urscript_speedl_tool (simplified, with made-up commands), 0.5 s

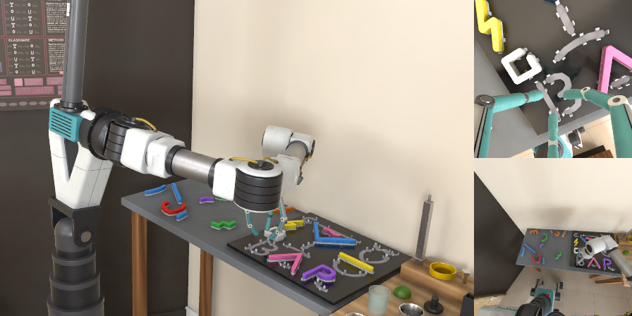R 119 769 1587, -4 99 9, -29 8 -95, 37, tips 0 -25 199, 22 12 199, -22 13 199. Base. Camera 833, 2 32 95, 100 -5 0

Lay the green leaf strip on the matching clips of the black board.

speedl(in_tool([-0.210, -0.138, 0.038, 0.13, -0.16, -0.63]), a=5)
rq_move(201)
set_thumb([0.000, 0.000, 0.000])
set_index([0.000, 0.000, 0.000])
set_middle([0.000, 0.000, 0.000])
set_base([0.000, 0.000, 0.000])
